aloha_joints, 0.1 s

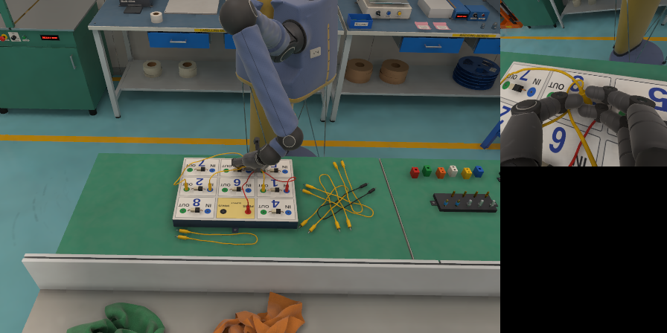R joints -25 131 -21 110 -70 47 48, 320 -691 70, -65 19 -74, 52 81 -25, 0, tips 0 -12 159, 15 12 162, -15 2 157. Torso joints 554. Base. Camera 1166 -1551 1194, -50 53 -68, 71 70 2
[-0.444, 2.291, -0.370, 1.917, -1.230, 0.816, 0.838, 0.00, 0.000, -0.012, 0.159, 0.015, 0.012, 0.162, -0.015, 0.002, 0.157, 0.554, 0.000, 0.000, 0.000]

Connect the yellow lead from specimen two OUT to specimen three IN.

[-0.453, 2.287, -0.364, 1.912, -1.228, 0.813, 0.840, 0.00, 0.000, -0.006, 0.155, 0.015, 0.003, 0.158, -0.015, 0.004, 0.158, 0.554, 0.000, 0.000, 0.000]
